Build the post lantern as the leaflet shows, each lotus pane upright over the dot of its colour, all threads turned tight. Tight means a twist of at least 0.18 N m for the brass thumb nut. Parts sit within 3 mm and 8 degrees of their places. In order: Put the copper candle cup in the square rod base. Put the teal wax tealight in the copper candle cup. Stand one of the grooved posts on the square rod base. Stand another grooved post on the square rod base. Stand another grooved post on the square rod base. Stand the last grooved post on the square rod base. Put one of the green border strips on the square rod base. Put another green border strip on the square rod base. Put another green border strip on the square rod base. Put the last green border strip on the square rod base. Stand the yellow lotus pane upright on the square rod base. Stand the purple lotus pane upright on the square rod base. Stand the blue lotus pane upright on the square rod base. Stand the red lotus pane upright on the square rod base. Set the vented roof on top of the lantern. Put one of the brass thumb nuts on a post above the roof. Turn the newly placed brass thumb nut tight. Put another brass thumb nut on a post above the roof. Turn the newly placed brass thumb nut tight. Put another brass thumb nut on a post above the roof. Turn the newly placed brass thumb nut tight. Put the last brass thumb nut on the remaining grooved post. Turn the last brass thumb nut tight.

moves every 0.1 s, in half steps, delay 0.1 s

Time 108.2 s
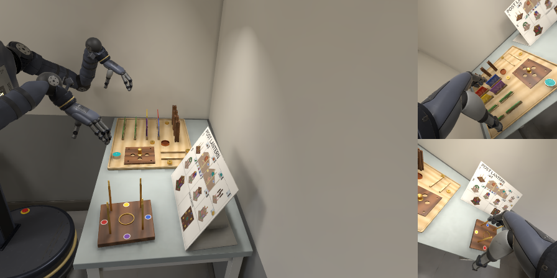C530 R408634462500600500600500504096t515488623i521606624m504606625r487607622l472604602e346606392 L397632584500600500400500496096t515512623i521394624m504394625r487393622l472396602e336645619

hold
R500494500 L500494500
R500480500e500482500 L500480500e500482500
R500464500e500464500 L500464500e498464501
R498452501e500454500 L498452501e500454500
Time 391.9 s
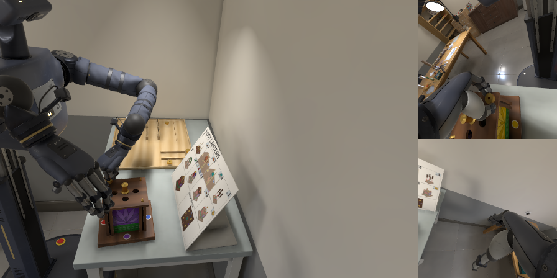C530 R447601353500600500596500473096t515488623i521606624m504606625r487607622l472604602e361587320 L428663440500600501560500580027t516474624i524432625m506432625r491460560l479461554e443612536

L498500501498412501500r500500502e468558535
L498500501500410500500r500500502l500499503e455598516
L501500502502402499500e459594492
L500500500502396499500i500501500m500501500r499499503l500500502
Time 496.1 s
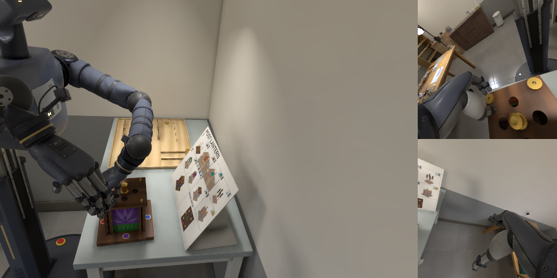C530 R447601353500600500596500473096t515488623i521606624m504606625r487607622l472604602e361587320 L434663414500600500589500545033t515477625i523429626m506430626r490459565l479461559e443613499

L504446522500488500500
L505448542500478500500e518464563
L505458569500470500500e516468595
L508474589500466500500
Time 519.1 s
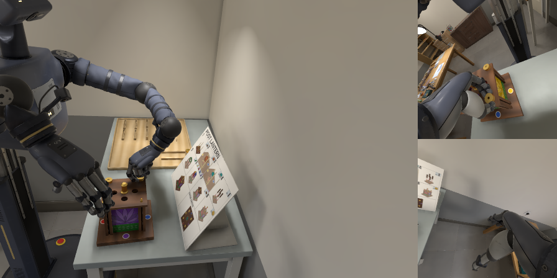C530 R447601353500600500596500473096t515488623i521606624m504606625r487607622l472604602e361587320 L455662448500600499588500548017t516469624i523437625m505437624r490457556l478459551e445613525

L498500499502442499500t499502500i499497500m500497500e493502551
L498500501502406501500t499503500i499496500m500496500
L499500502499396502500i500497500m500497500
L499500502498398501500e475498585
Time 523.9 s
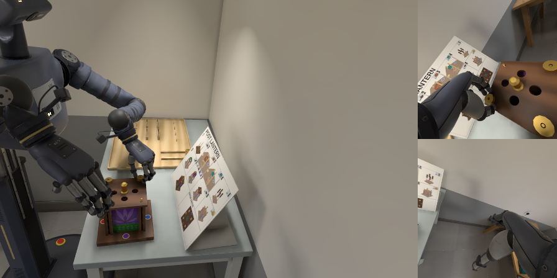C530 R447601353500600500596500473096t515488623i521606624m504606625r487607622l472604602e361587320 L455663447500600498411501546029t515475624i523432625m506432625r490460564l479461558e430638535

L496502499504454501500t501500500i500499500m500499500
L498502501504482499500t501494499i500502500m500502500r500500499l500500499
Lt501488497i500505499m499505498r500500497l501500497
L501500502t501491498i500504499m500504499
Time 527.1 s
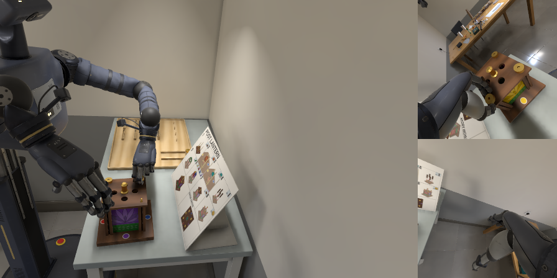C530 R447601353500600500596500473096t515488623i521606624m504606625r487607622l472604602e361587320 L454663447500600500493500600028t516475624i524432625m506431625r490459559l478460554e435622548

L500500500500396500500r500502503l501501504e480556470
L501500498500394500500r500501503l500500502
L501500498502394499500t499499500i500502500m500502500r500499503
L502500499502394499500t499496500i500505500m500504500
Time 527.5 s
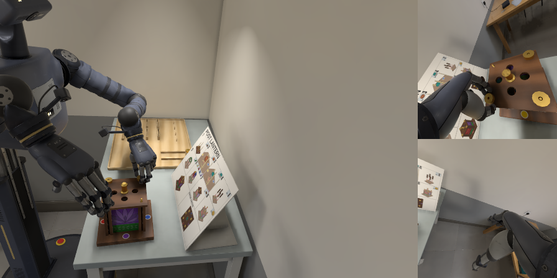C530 R447601353500600500596500473096t515488623i521606624m504606625r487607622l472604602e361587320 L454663447499600499426500567029t516475624i524431625m506431625r490461564l479461559e429635542

L500500500502396499500r500499502
L498500501502424499500t500496500i500504500m500504500
L498500501504462499500t501500500i499500500m500499500
L501502502504520499500t501495499i499502499m500502499r500500499l500500499e506488517
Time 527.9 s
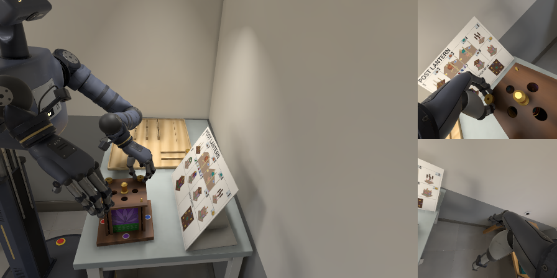C530 R447601353500600500596500473096t515488623i521606624m504606625r487607622l472604602e361587320 L454662447500600498400500504022t514473624i524436625m506435625r490460566l479461559e428643525

L501502502502574499500t502488497i499505498m500504498r500500497l500500497
L499500504500600500500t501484496i499507498m500507498l501500497
L499500504500606500500r500500497
L501500502500608500500t499485496i499507499m500507498r500500497l501499498
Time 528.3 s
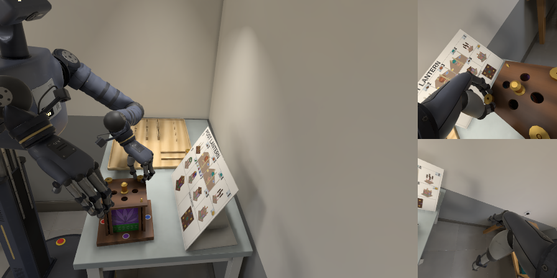C530 R447601353500600500596500473096t515488623i521606624m504606625r487607622l472604602e361587320 L454663447500600500409500542019t517470624i523438624m506436624r490460564l479461557e429639535

L502500501500606500500i499508498m499508497l500500498
L502500501500604500500r500500497l500500498
L502500501498604501500i499506498r500500497l500500498e533428516
L504500501498602501500e543420497
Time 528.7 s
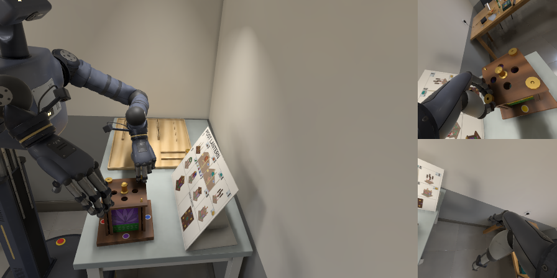C530 R447601353500600500596500473096t515488623i521606624m504606625r487607622l472604602e361587320 L454663447500600501466499594017t517470624i524439625m506436624r491460561l479460555e431629547

L506500500498598501500t498485495r500499497l500499498
L504500499498598501500
L503500497499604502500
L503500497501608502500r499499499l500499499
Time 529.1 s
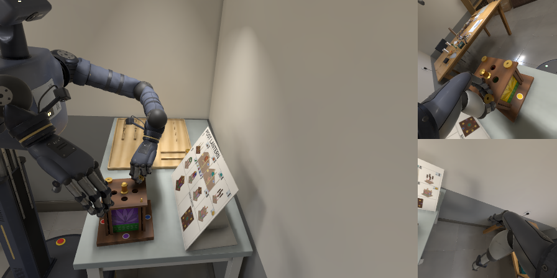C530 R447601353500600500596500473096t515488623i521606624m504606625r487607622l472604602e361587320 L454663448501600500538499592017t518470624i524439625m505437624r491459557l479459552e438618542

L503500495500608500500e527480404
L501498496498586501500t498493498i499503499m500504499
L501498496498550501500t500501500i500501500m500500501r501501500l500501501
L499500496500498500500t500502500i500499500m500498500
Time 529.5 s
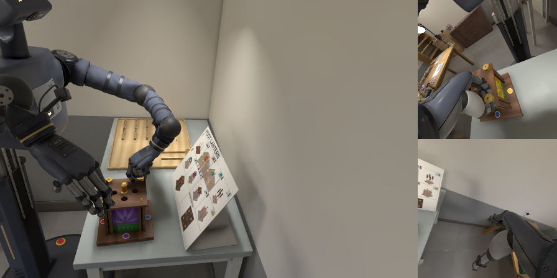C530 R447601354500600500596500473096t515488623i521606624m504606625r487607622l472604602e361587320 L454663448501600500587500548017t518470624i524439625m505437624r490459557l478458551e444615525

L499500498500442500500t500503500i500498500m500497500
L500500500500408500500t500503500i500497500m500495500e482512581
L501500502500396500500m500497500
L498498501498398501500m500499500
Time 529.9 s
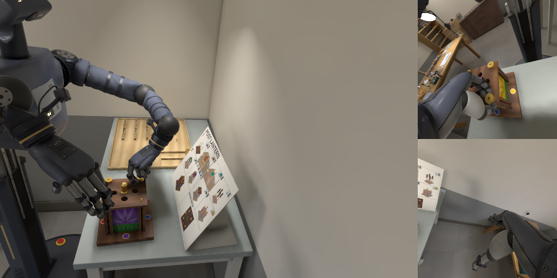C530 R447601353500600500596500473096t515488623i521606624m504606625r487607622l472604602e361587320 L455663447501600500578499562023t517473624i524436625m505435625r491460557l478459552e442617532

L498498501498402501500t499501500i500497500r500500502l501500501
L498500499498406501500m500499500l501501502
L496500499498408501500t498501500m501499500r499499504l501501504e466546529
L498500499498406501500i500498500r499500504e458578507
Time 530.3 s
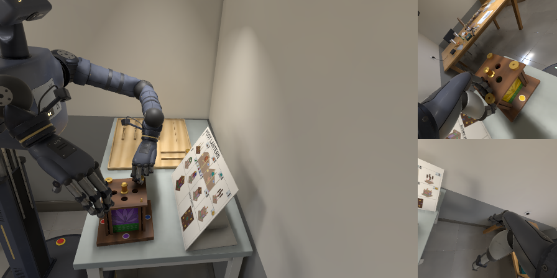C530 R447601353500600500596500473096t515488623i521606624m504606625r487607622l472604602e361587320 L455663447500600501506499600027t517475624i524433625m505432625r491460558l479460553e437618547

L500500500500400500500m501499500l500500503
L500500500500398500500t499500500r500500502l500500503
L502500499500396500500r500500502l500500502
L502500499502394499500t499497500i500503500m500502500r500500504l500500502
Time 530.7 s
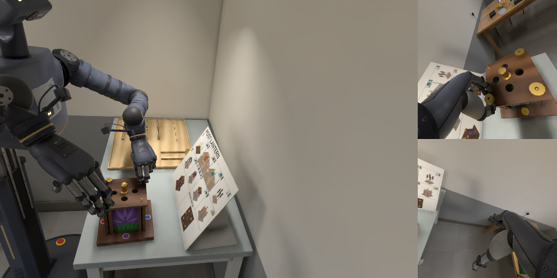C530 R447601354500600500596500473096t515488623i521606624m504606625r487607622l472604602e361587320 L454663447500600499438500579030t516475624i524431625m506431625r490460562l479461557e430631546

L499500498502394499500t500496500i500505500m500504500
L499500498502398499500t500496500
L498500501502428501500t500496500i499504500m500504500
L498502501502464501500t500499500i499500500m500499500
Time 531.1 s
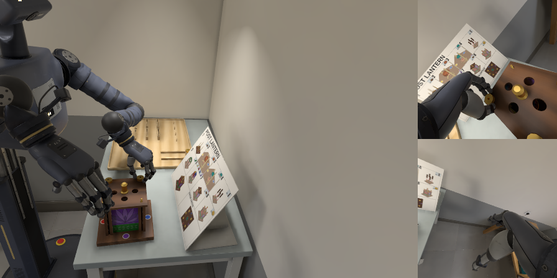C530 R447601353500600500596500473096t515488623i521606624m504606625r487607622l472604602e361587320 L455663447500600498402500522024t515473624i524434625m506434625r490460566l479461559e429641528

L501502502502486499500t501494498i499502499m500501499r500500499l500500499
Lt501488496i499505498m500505498r500500497l500500497
L501500502502500501500t501490497i500504499m500504499l501500497
L500500500t500489497i500504499m500504499r500500497
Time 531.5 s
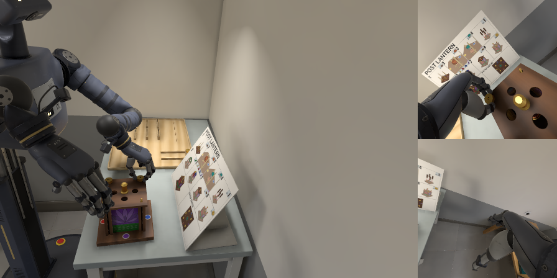C530 R447601353500600500596500473096t515488623i521606624m504606625r487607622l472604602e361587320 L454663447500600499400500496021t515471624i523437625m506435624r490460566l478460559e429642523

L500500500500506500500t500487496i499506498m499505498r500500497l501499498
L500500500500540500500t500486496l500500498
L501500502500580500500t501485496i499507498m500506498r500500497l500500498e508470580
L501500502500602500500r500500497l500500498
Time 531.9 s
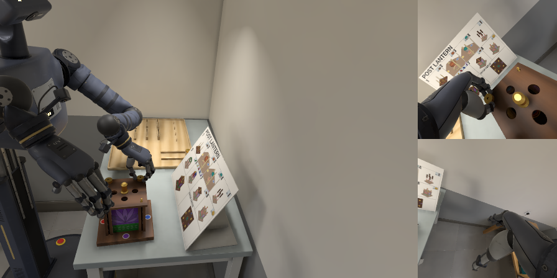C530 R447601353500600500596500473096t515488623i521606624m504606625r487607622l472604602e361587320 L454663447500600500400500508018t515470623i523438624m506436624r490460561l479460555e429641526

L501500502500606500500l500499498
L501500502498606501500t500486496r500499497l500499498
L502500499498606501500
L502500499498604501500e519444532
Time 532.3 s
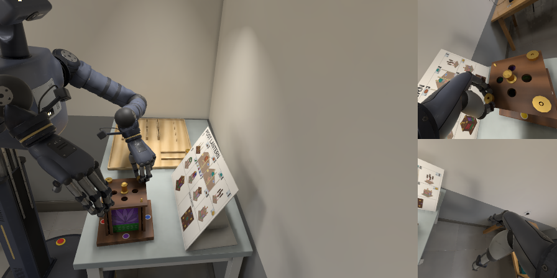C530 R447601354500600500596500473096t515488623i521606624m504606625r487607622l472604602e361587320 L454663447500600501427499569018t516470624i524438624m507436624r490460559l479460553e430632544

L502500499498600501500r499499499l500499499
L502500499498596501500
L502500499498596501500
L502500499499600502500r500498499
